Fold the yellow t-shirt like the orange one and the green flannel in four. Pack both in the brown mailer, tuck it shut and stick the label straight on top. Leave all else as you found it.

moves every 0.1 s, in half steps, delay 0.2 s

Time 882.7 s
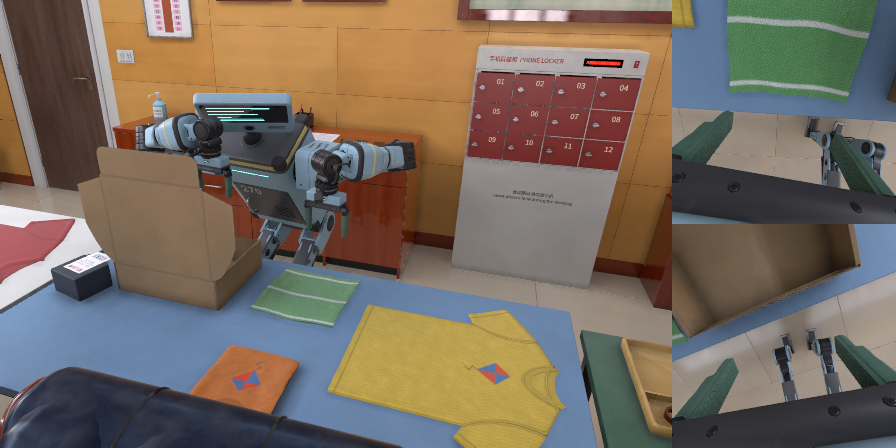C524 R401640616500600500411500545110e338605657 L494655576500600501411500546110e553608624

hold
L510482496499496501500
L527456490496492501500
L537440486494488500500
L538438487494486500500
L537438486493486501500e503480520
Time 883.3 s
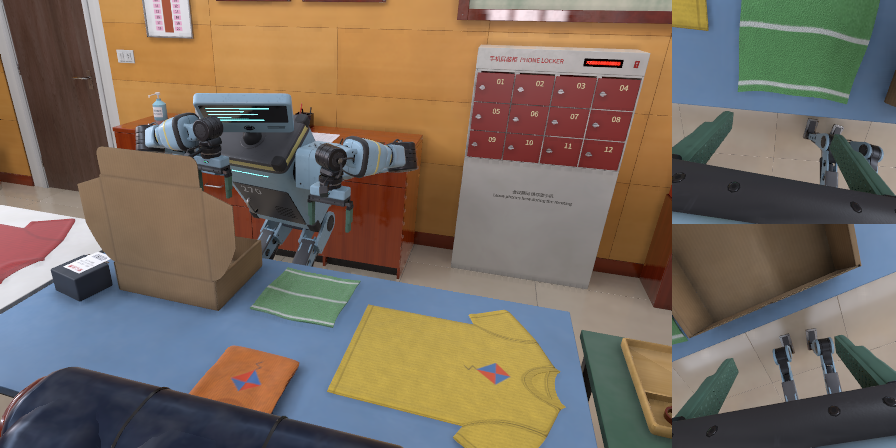C524 R401640616500600500411500545110e338605657 L497649575500600499409500542110e554608625

L538438484493488501500e499466524
L540436486494488500500e495454528
L540436486494486500500e492452528
L538436484493486501500e490458524
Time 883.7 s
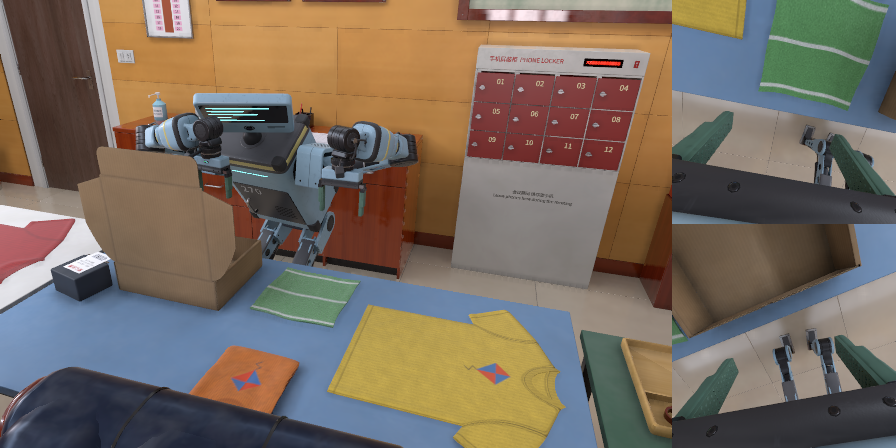C524 R401640616500600500411500545110e338605657 L506635571499600494405501532110e555604630

L538436484493488501500e486454526
L538436484494488500500e482452524
L537436486494486500500e482462516
L538438484493486501500
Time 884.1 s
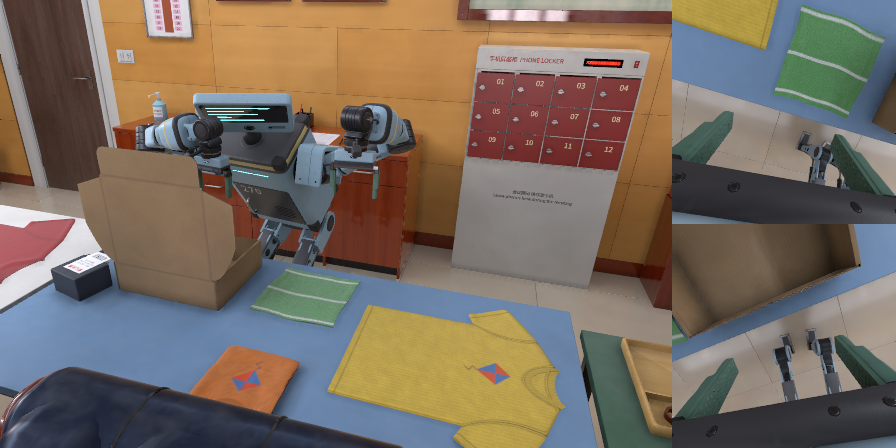C524 R401640616500600500411500545110e338605657 L514620568499599489403501523110e553594636

L538438484493488501500
L540438486494488500500e470456513
L538438484494486500500e466454512
L538434484492486500500
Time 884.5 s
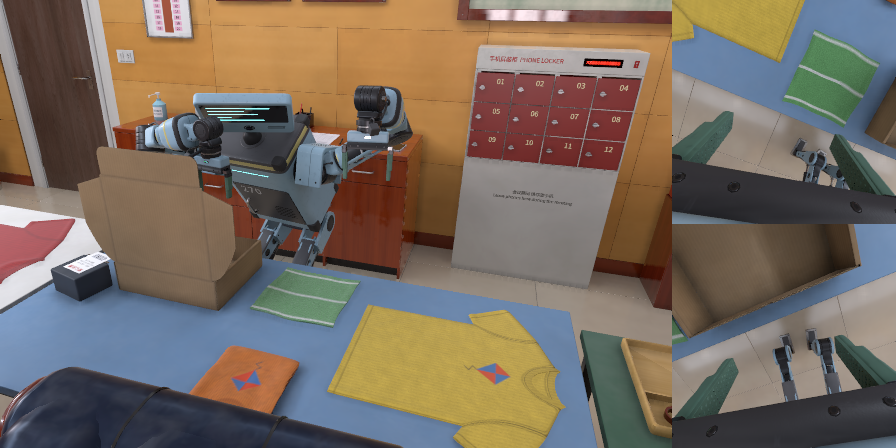C524 R401640616500600500411500545110e338605657 L523607564499599484401501513110e549587638

L538436484493488501500
L538438484493488501500
L538438484494486500500
L538436484494486500500
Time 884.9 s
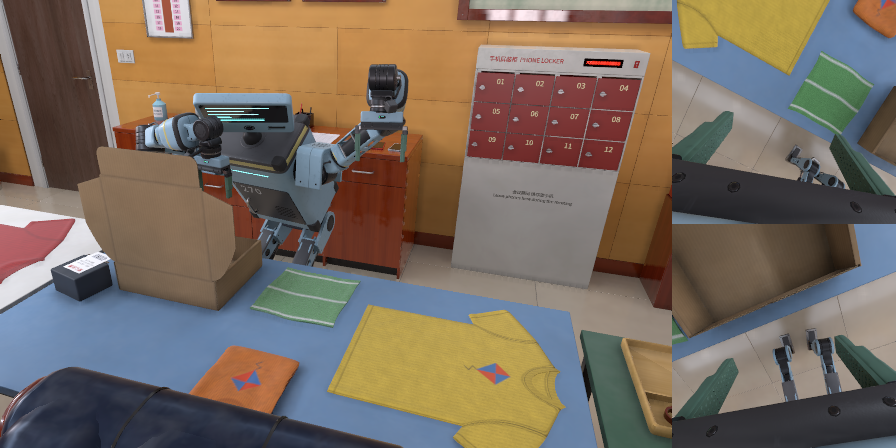C524 R401640616500600500411500545110e338605657 L531592560500598479400500503110e542579638

L538436484493486501500
L528454489494490500500
L513482496
hold
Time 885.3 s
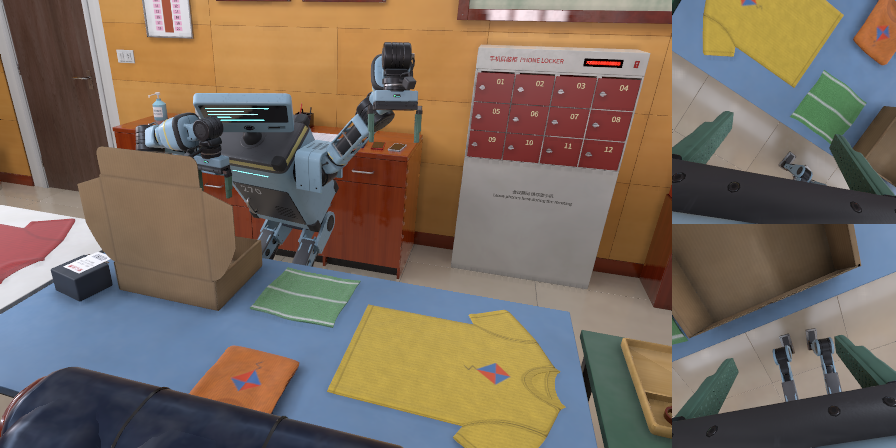C524 R401640616500600500411500545110e338605657 L539578557501597475400499492110e532574632

hold
hold
hold
B500502500
B500504500
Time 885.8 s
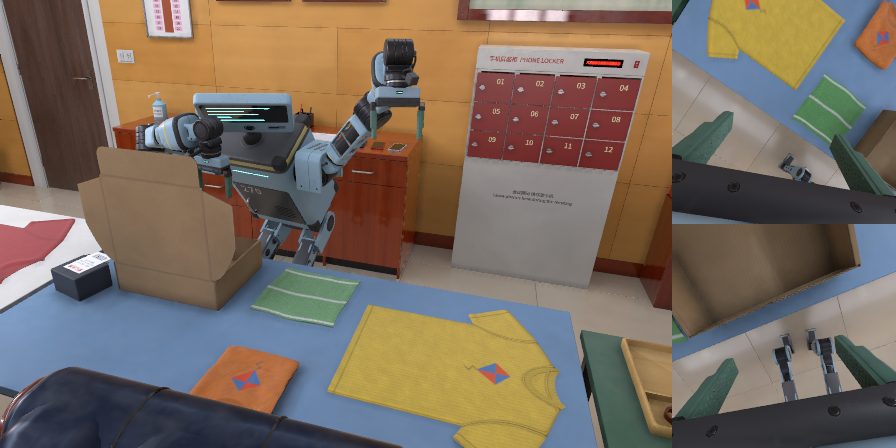C524 R401640616500600500411500545110e338605657 L540577557502597475400500492110e529573630

B500506501
B501507501
B501509501
B500511501
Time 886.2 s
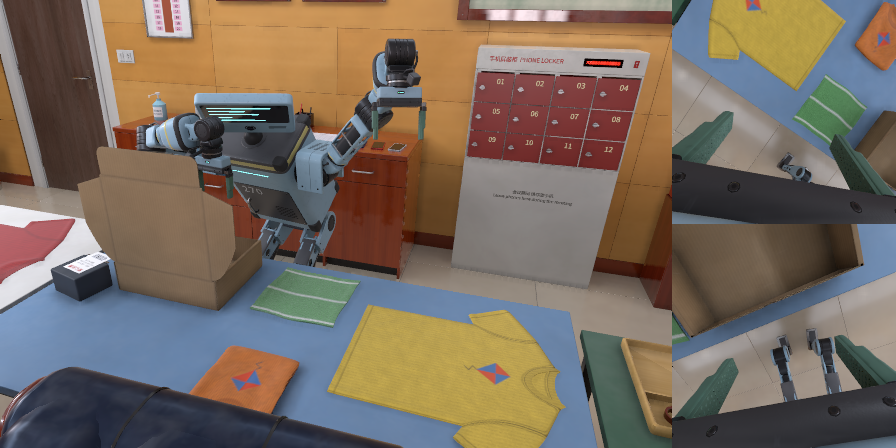C524 R402640616500600500411500545110e339605656 L542577556502597475400500492110e531573630

B500513502
B501515502
B501516502
B501517502
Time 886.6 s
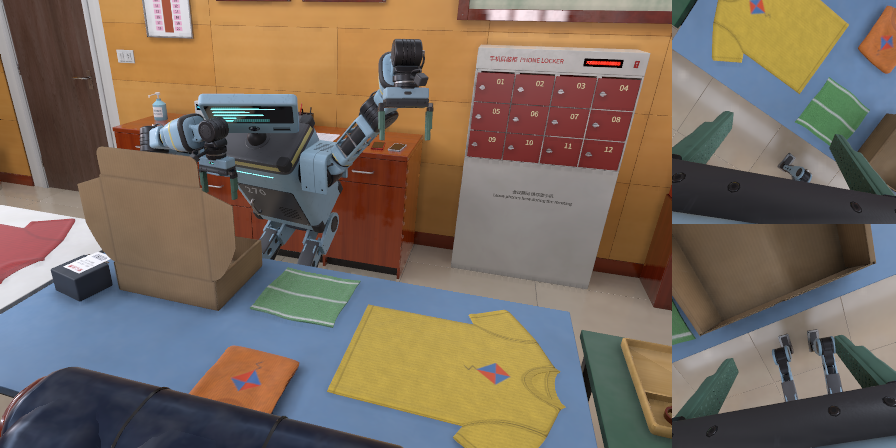C524 R407640613500600500411500545110e344605653 L546577554502597475400500491110e535573628

B501519502
B501521502
B501523503
B501524503
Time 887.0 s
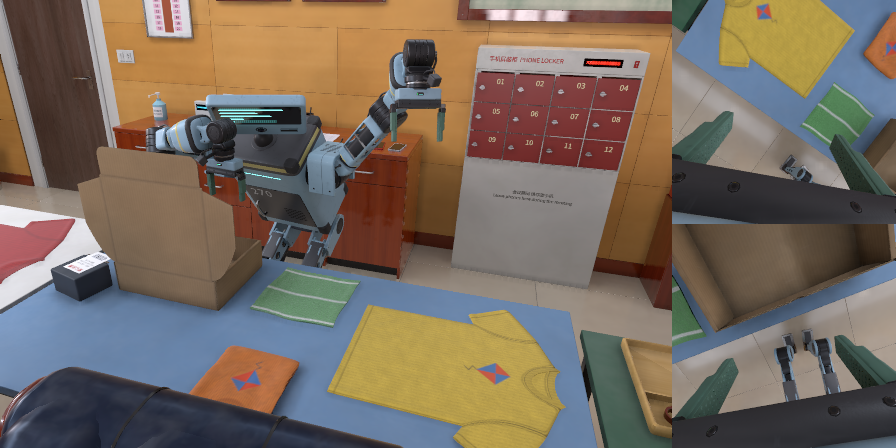C524 R414640609500600500410500544110e351605649 L554577551502597475400500491110e542573624

B501525503
B502527503
B502528503
B501530503
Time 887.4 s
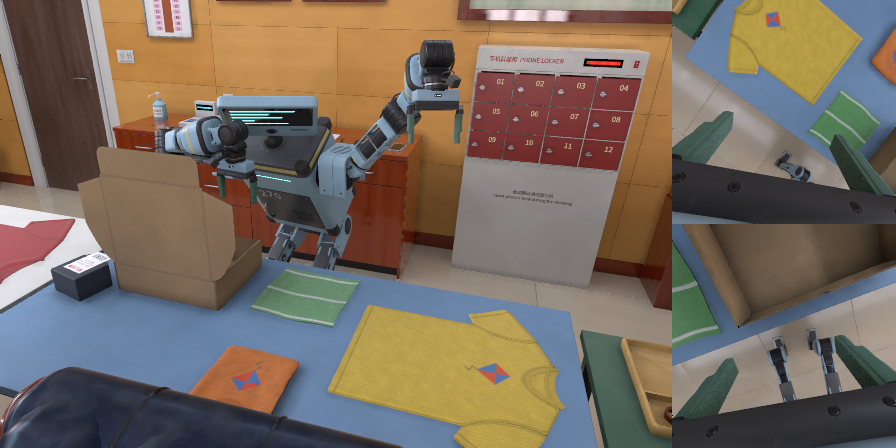C524 R424640604500600500410500543110e360605643 L565577547503597475401500490110e552573620

B501531504
B502532504
B502533504
B502534504
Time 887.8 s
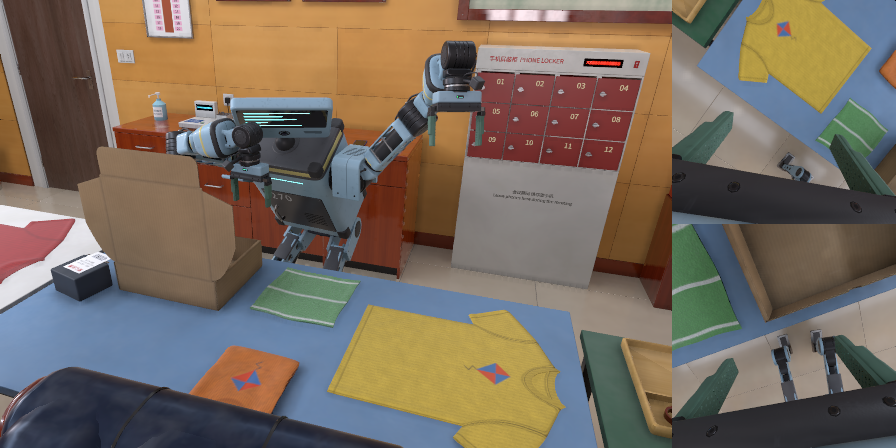C524 R438640596500600500409500542110e376605633 L580577541503597475401500488110e568573613

B501534504
B501535504
B502537504
B502538504
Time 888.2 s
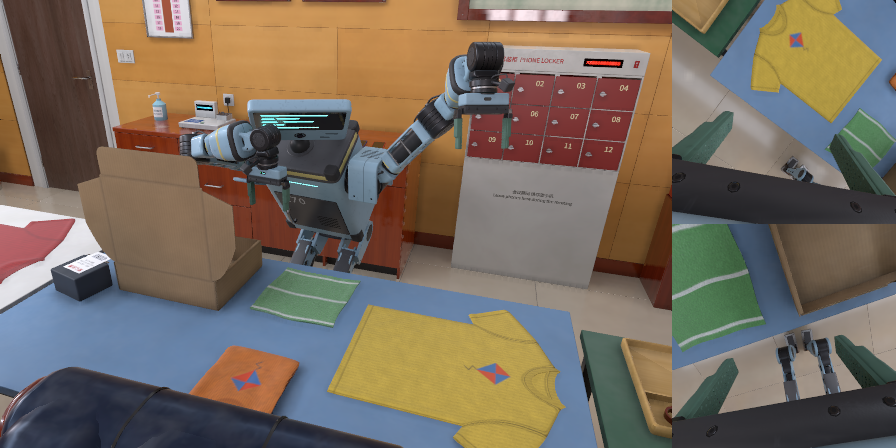C524 R451640589500600500409500541110e386605627 L593578535503597475401500487110e579573609

B502538504
B502538504
B502539505
B502539505
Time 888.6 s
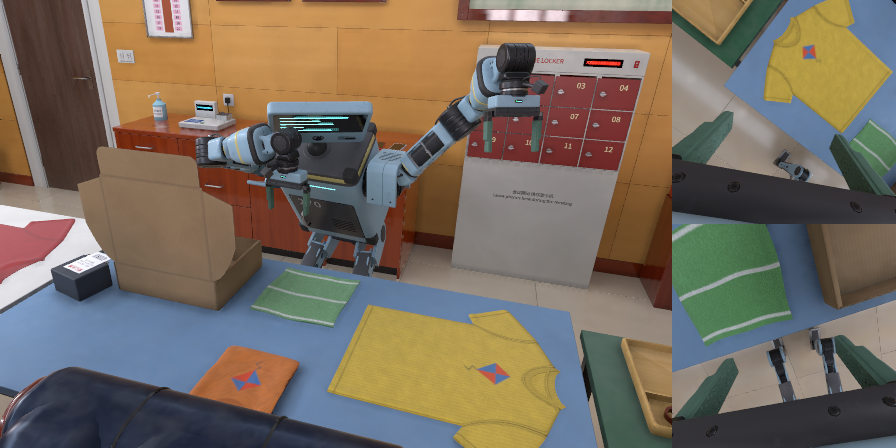C524 R469640580500600500408500540110e406605616 L612578528503597475401500486110e599573600

B502540505
B502540504
B502540504
B502540505
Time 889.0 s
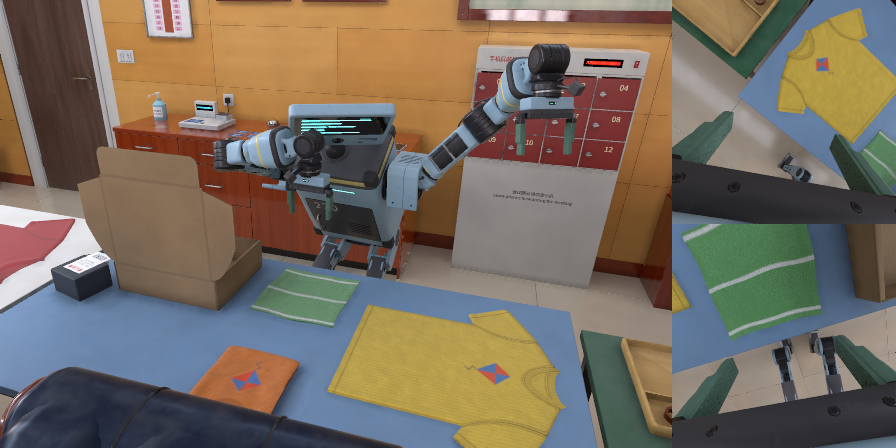C524 R484640573500600500408500539110e418605609 L627577523504597475401500485110e611573596

B502540505
B502540505
B502541504
B502540504
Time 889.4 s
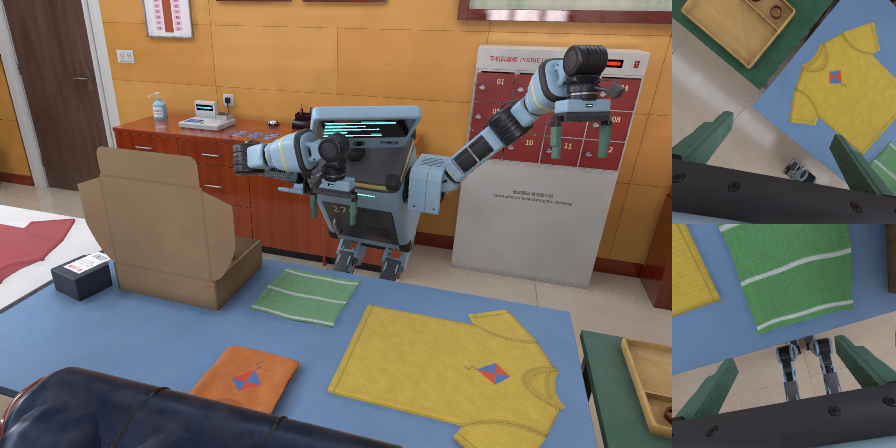C524 R502640565500600500407500537110e435605599 L646577517504597475401500483110e628573589

B501540505
B501539505
B502538504
B502537504
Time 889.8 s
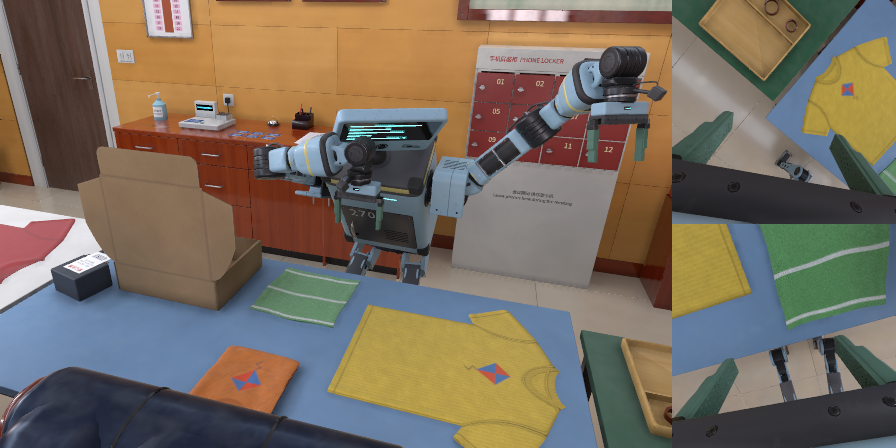C524 R521640556500600500407500536110e457605589 L666577510505597475402500482110e650573582

B502537505
B502537505
B502536504
B502535503
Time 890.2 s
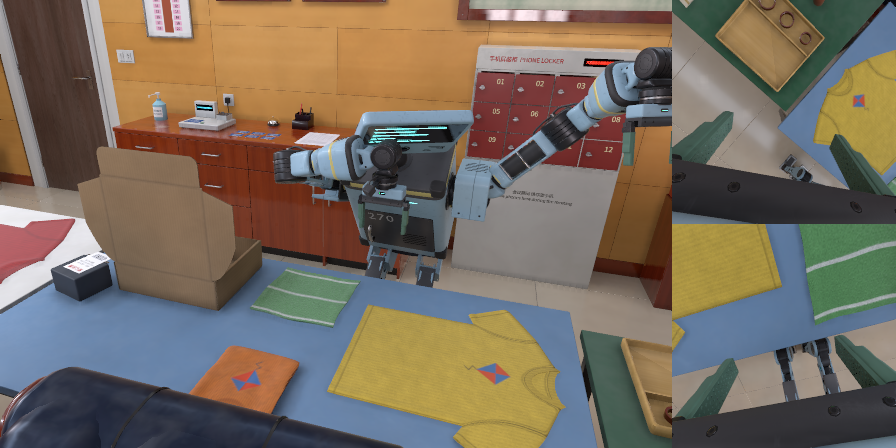C524 R536640549500600500406500535110e469605582 L681578506505597475402500481110e662573578

B501534504
B501532504
B502531504
B502530503
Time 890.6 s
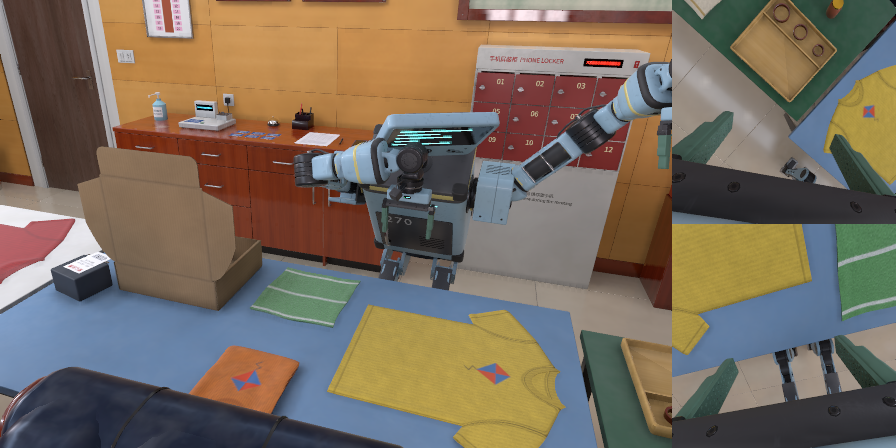C524 R552640543500600500406500534110e484605575 L697578501505597475402500479110e677573573

B501529503
B501528503
B501527503
B501526503
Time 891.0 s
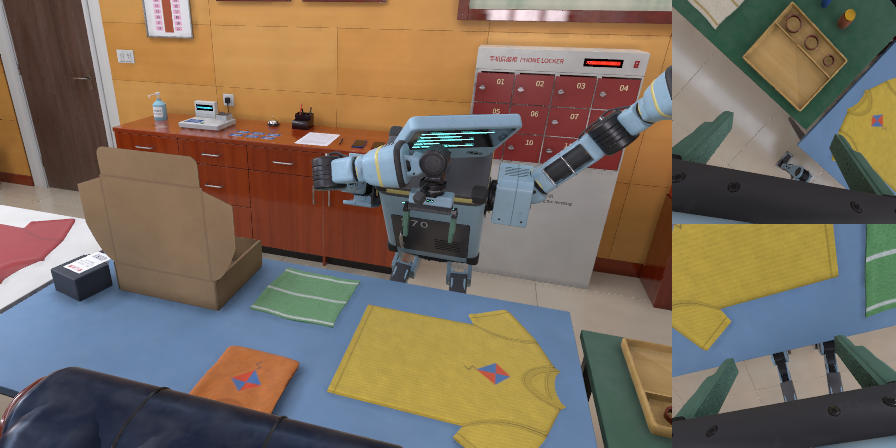C524 R567640537500600500405500533110e500605567 L713578496505597475402500478110e694573568

B502524503
B502522503
B501521503
B500519502
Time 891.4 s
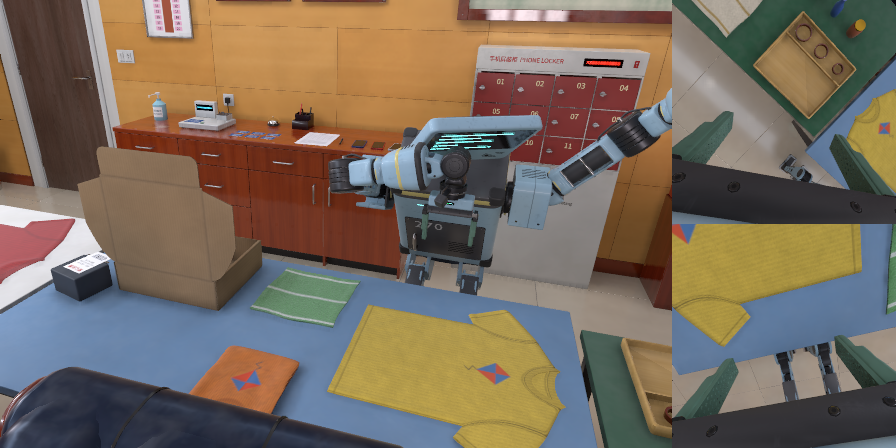C524 R577640533500600500405500532110e509605564 L724578494506597475403500477110e702573565

B501517502
B501516502
B501514502
B501512501
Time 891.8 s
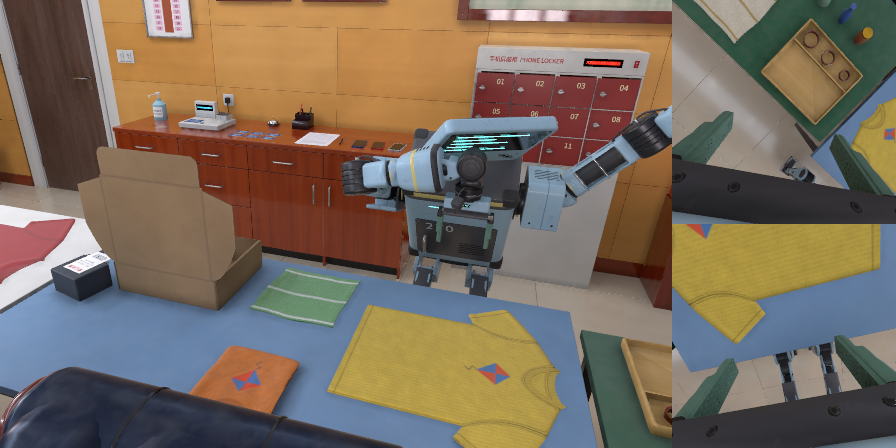C524 R586640530500600500405500531110e517605560 L733578492506597475403500477110e710573563

B500511501
B500509501
B500507501
B500505500
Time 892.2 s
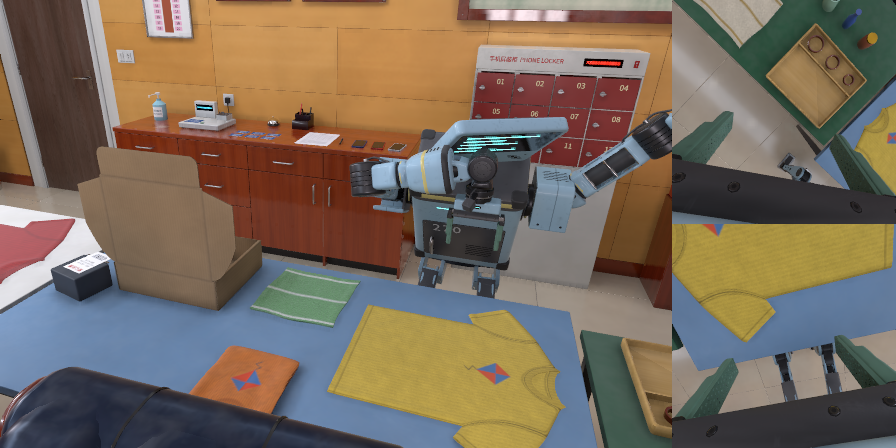C524 R591640527500600500405500531110e523605557 L738578490506597475403500476110e716573561

B500503500
hold
hold
hold
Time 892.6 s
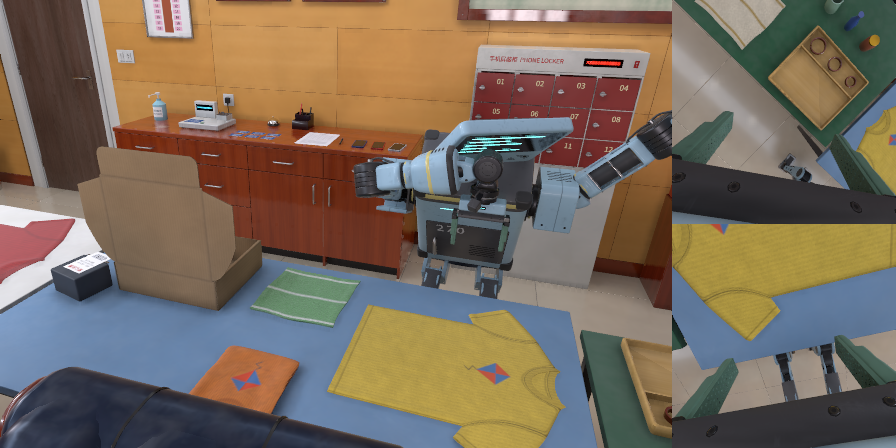C524 R594640526500600500405500531110e525605556 L741578489506597475403500476110e718573560

hold
R503500503501500499500
R506502506504502496500
R510502507506502491500
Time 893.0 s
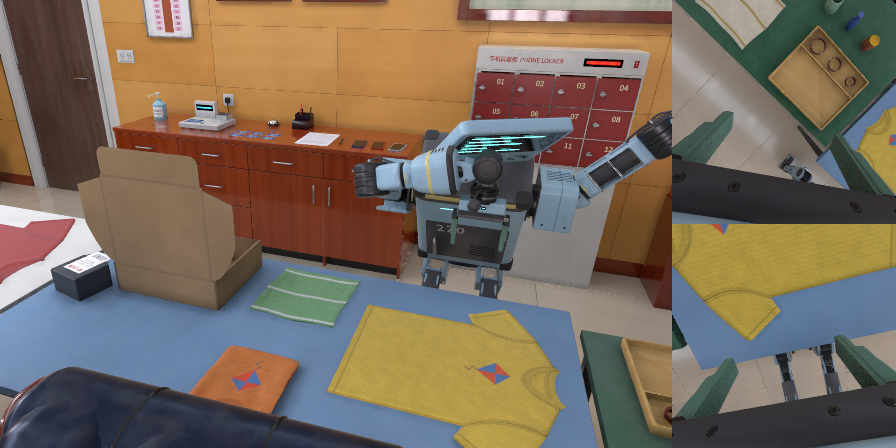C524 R594640526500600500405500530110e525605556 L741577489506597475403500476110e718573560

R513502510507502490500e496500501
R516502515510502487500e494496503
R521500518511504486500e494498503
R524500521514506483500e493504501
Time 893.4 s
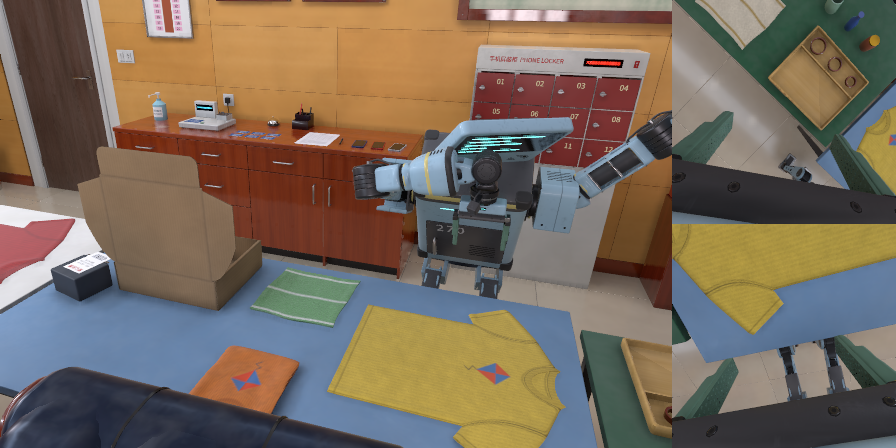C524 R596640528506600505405504532110e524605557 L741578489506597475403500476110e719573560

R527496524517506480500e492508500
R530494527520508477500e489510500
R534490528522510474500e486508503
R536484529524512473500e486508503
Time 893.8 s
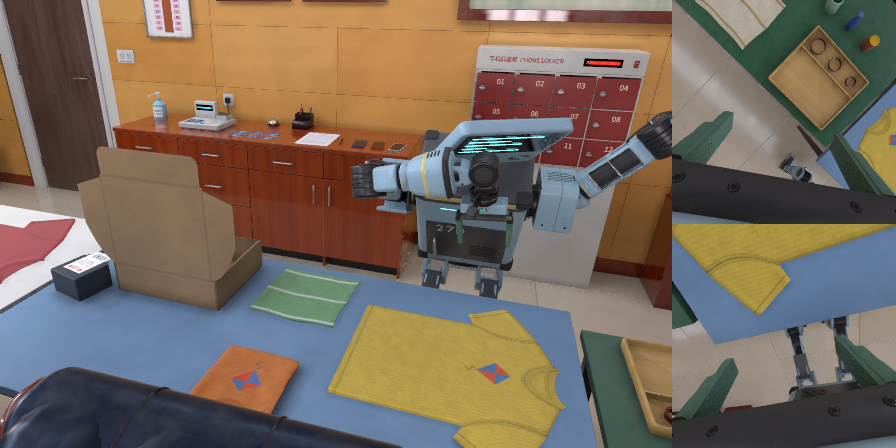C524 R601640533518597514408512536110e523606557 L741578489506597475403500476110e718573560

R536478529528514472500e487508501
R538472529531516469500e487508501
R540464528534518469500e484514502
R538456524537520469500e483514503
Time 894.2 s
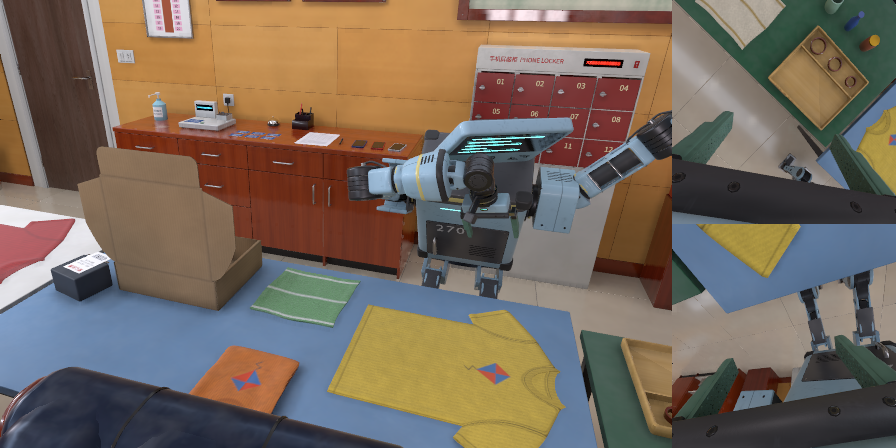C524 R609637539539588529415522548110e520607557 L741577489506597475403500476110e719573560

R537448520539522466500e482512504
R534442514544524467500e482512504
R531434505546526467500e482514504
R527428496549528467500e483516503
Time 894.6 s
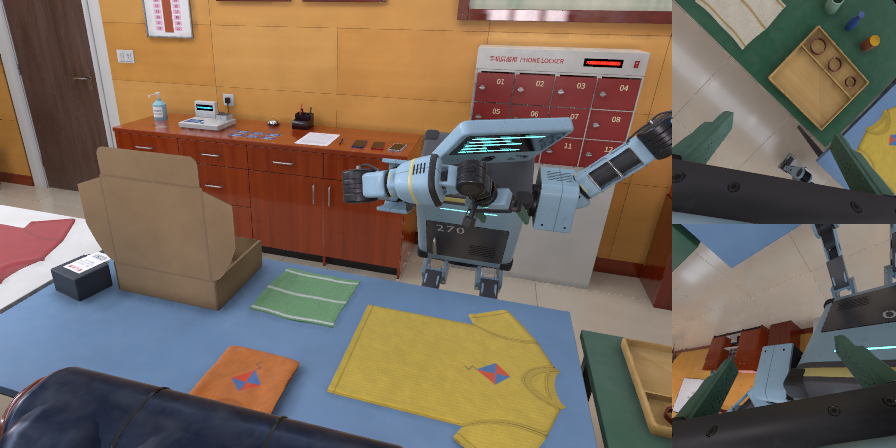C524 R617627544564565542430526567110e516610558 L741578489506597475403500476110e718573560

R520424483554528469500e480516506
R514420472556530469500e480516506
R507424459561532470500e479516507
R497424446563532470500e477516509
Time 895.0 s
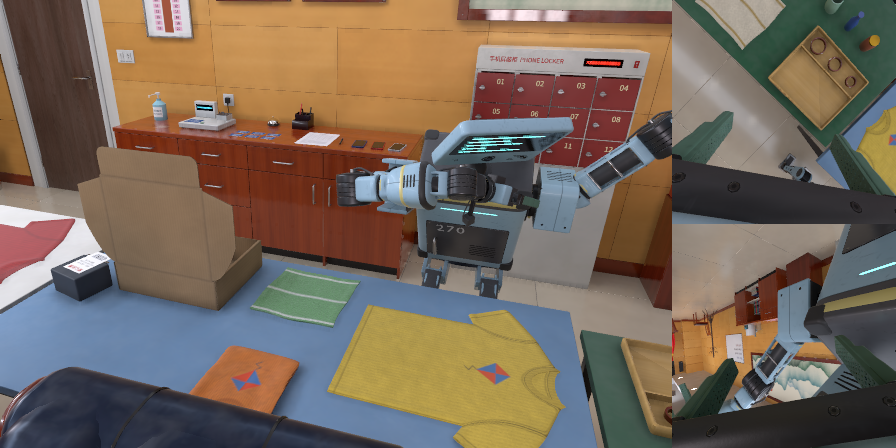C524 R623611543585530544451511587110e513613559 L741577489506597475403500476110e718573560

R488432432568532471500e477520509
R481440420572532473500e479518510
R473454411573532474500e479518507
R463468401575532475500e475518511
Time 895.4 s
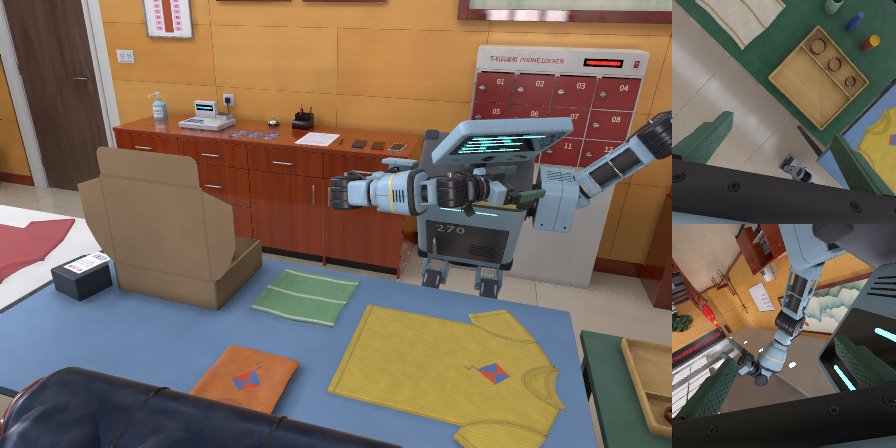C524 R623595532596492526473475593110e508616561 L741577489506597475403500476110e719573560

R457486398578530478500e479516510
R450504397580528478500e477520511
R444522397582528480500e476522513
R440542399583528481500e480516511
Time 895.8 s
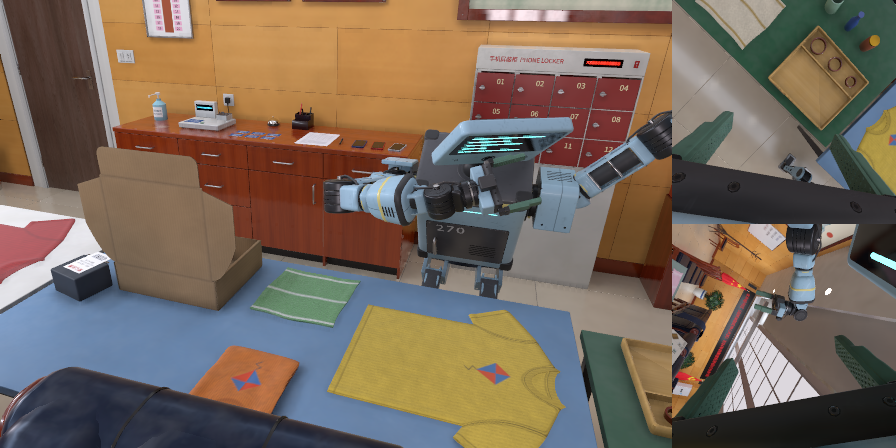C524 R614588508594468485484425564110e502620564 L741578489506597475403500476110e719573560

R437564404586528484500e477516514
R434580413586530487500
R432596424583530492500e480512514
R430600442578528498500e482500516
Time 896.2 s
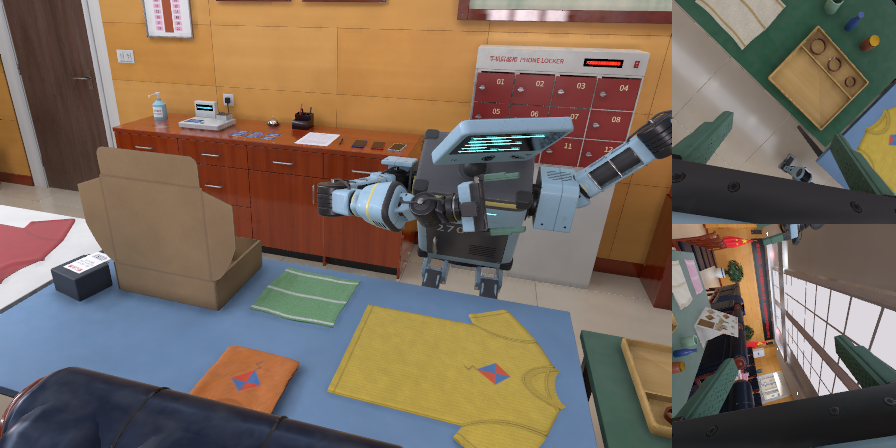C524 R602597489584475452481403517110e499623566 L741577489506597475403500476110e719573560

R430598459572528504500e483502514
R432594475564526509500e487496513 Le501500501
R429586486557524514500e489492511
R426576498552524518500e489486514
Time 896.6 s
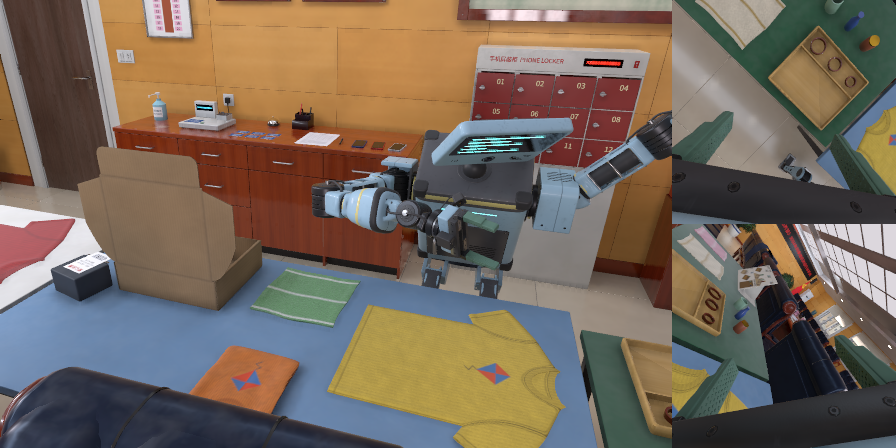C524 R585621475568515428476412459110e494624570 L741578490506597475403500476110e718573560

R428570508547522521500e490484513
R427556515543520522500e493484510
R428552522541518521500e493488510
R429540526538516521500e494486509
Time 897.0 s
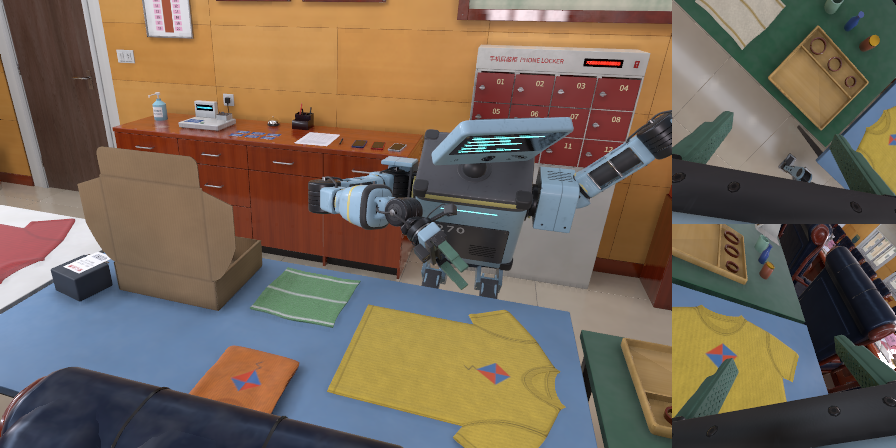C524 R571635475553546429477427435110e492622572 L741577489506597475403500476110e719573560

R431536533537514522500e496486510
R432530537535514521500e497488506
R435524540534512520500
R441518543531510517500
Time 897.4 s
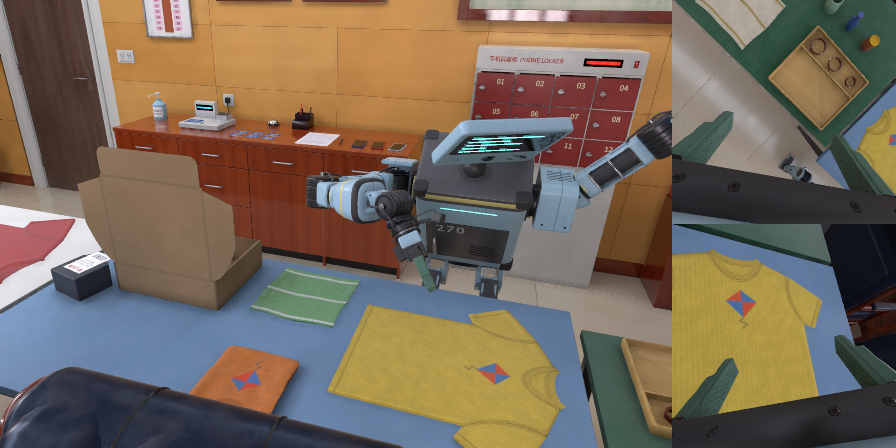C524 R555645480536573441477446419110e491620574 L741577489506597475403500476110e719573560

R444514546530510515500
R447510546530510515500
R452504546528510514500
R456502544527508513500
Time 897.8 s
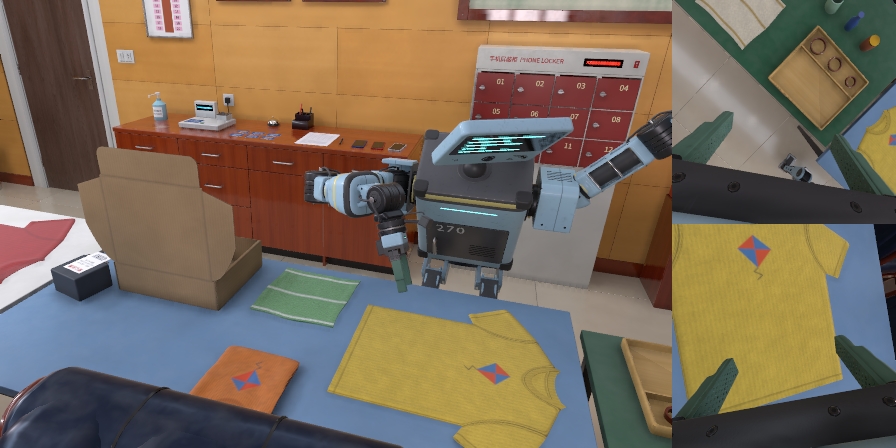C524 R542650490521589459476464410110e489617577 L741577489506597475403500476110e719573560

R459500544526506511500e497494506
R465498541524506510500e497498506
R469496537521506510500e500500500
R472494534517504508500e497494506
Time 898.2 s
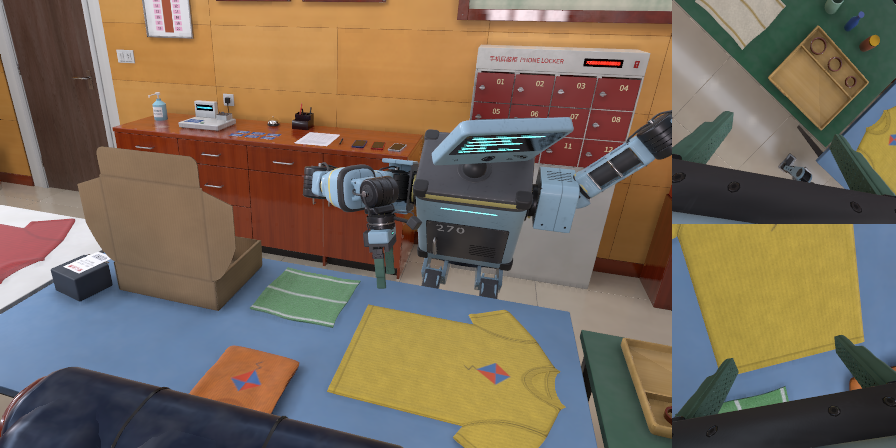C524 R532650500510597477473481406110e489614578 L741577489506597475403500476110e719573560

R475494531516502507500e497494506
R478494528514502506500
R483494523513504504500
R486494517510502504500
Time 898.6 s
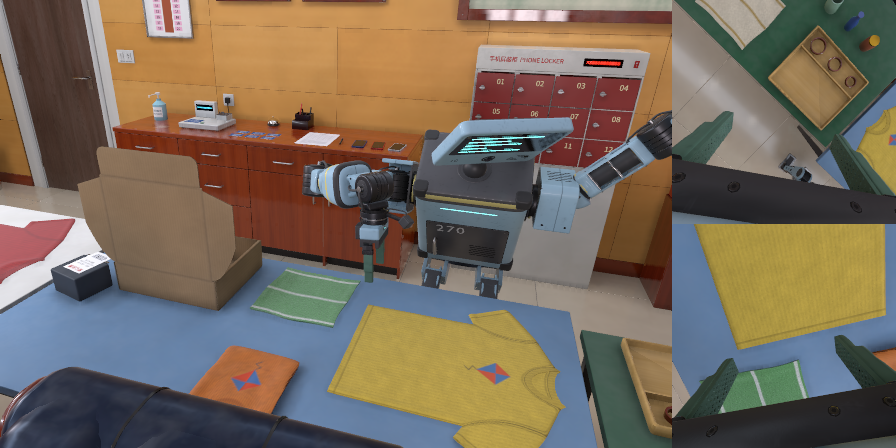C524 R525649509503600492470493405110e488614579 L741577490506597475403500476110e718573560

R490496513509500503500
R493496510506502503500
R497498506
hold
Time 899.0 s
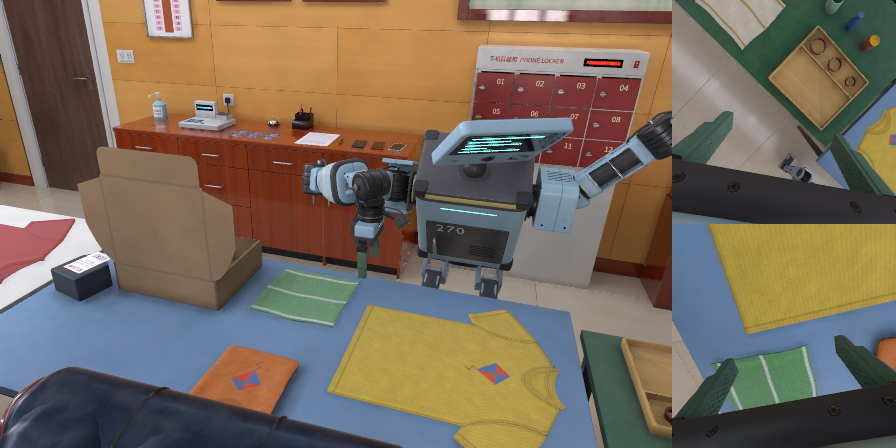C524 R522648512501600499469499405110e488613580 L741577489506597475403500476110e718573560

hold
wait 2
L501504499
L504510499500502503500
L507518499499504504500
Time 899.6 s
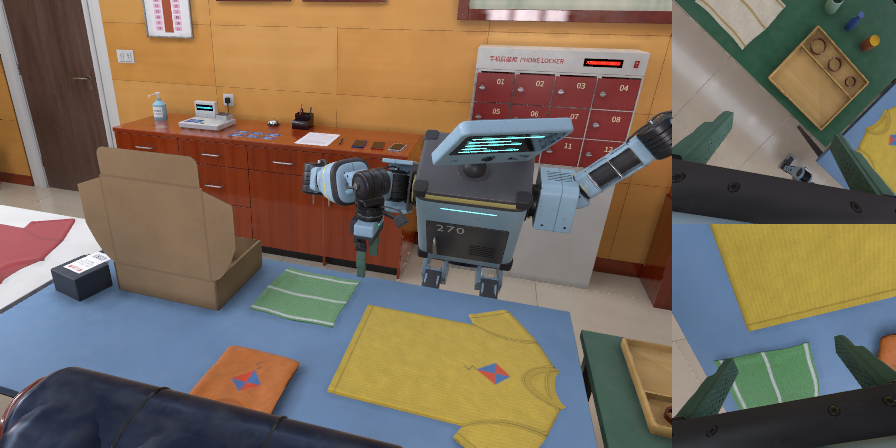C524 R522648513500600500468500405110e488613580 L741578489506597475403500476110e719573560

R500500500 L508524494500504506500
L510532493500506506500e518512507
L508542491500508508500e526514514
L510550493500510511500e528520514
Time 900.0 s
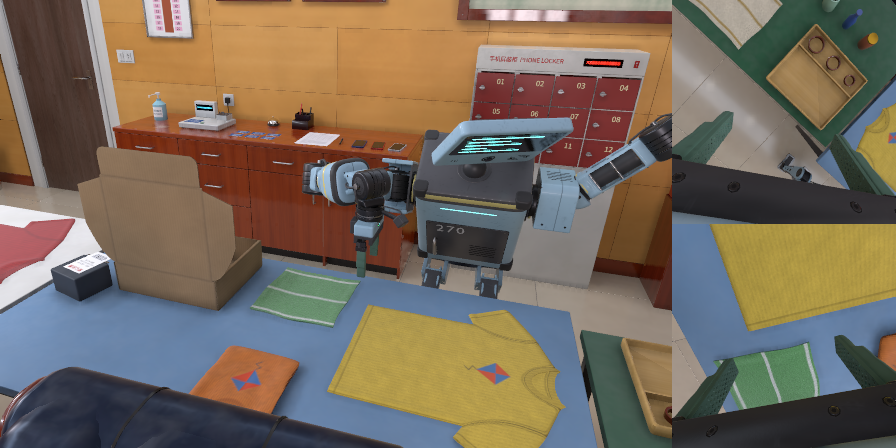C524 R522648513500600500469500405110e488613580 L742581489503597475402497478110e721575561

L507558490499510513500e533526513
L500566489499512516500e537534514
L493574487499514518500e540538514
L486582486499516521500e540542514
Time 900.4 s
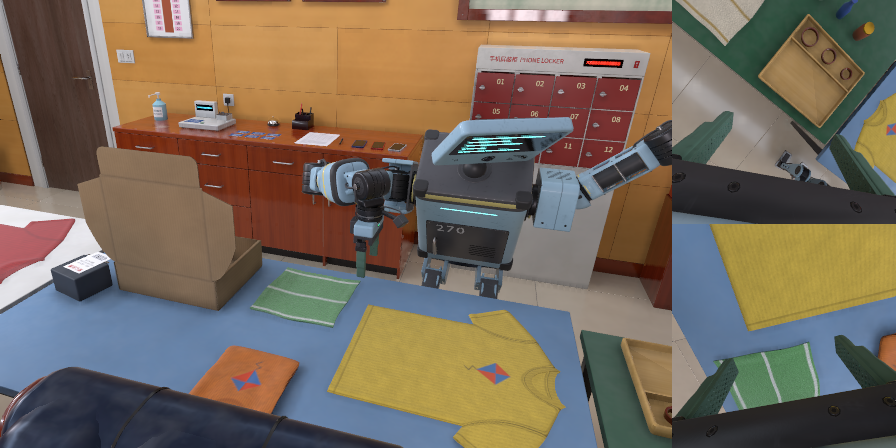C524 R522648513500600500469500405110e488613580 L744592487493597475402489485110e728579564

L474588486497518525500e541548512
L460594486497518528500e541554510
L445596488499520530500e538558507
L428596488497522534500e537564503
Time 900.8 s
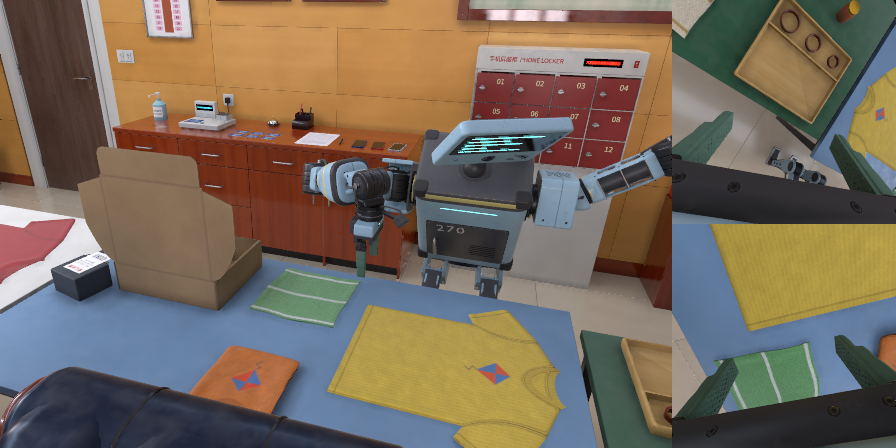C524 R522648513500600500469500405110e488613580 L740610484475594476404473497110e736589567

L411596491497524537500e534570500
L398592498497524540500e532578496
L404578501496524535500e527580493
L428556499493518524500e518570490
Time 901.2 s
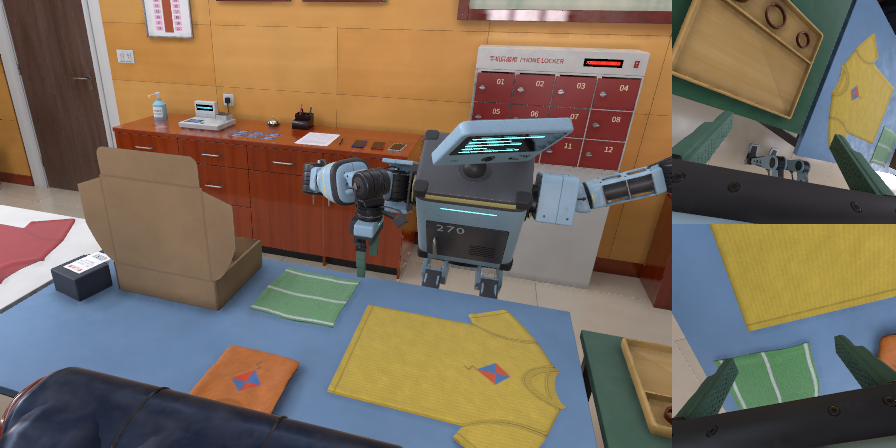C524 R522648513500600500469500405110e488613580 L725632482448583481415450513110e745603568

L459538493489512511500e513562490
L483526486486510503500e507556487
L491522480486508497500e503550483
L491518475486506494500e500548480
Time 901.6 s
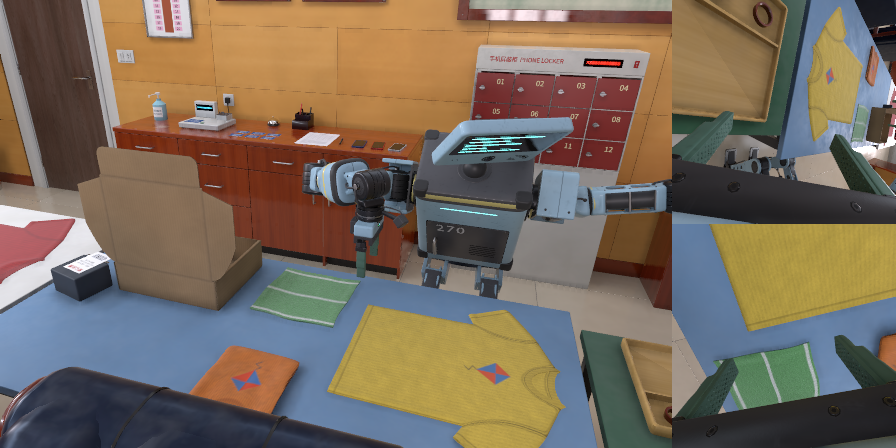C524 R522648513500600500469500405110e488612580 L709645482431571485428436527110e749619566

L486512472486508494500e494540475
L479510470484508493500e493534468
L471504466483508492500e488532466
Re501498501 L466496463482510490500e484526462
